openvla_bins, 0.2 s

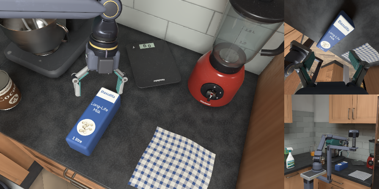R -114 -5 577, -19 78 60, 93 -5 36, 96. Camera 1595, 7 -54 -84

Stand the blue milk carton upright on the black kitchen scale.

126 134 148 104 172 167 255
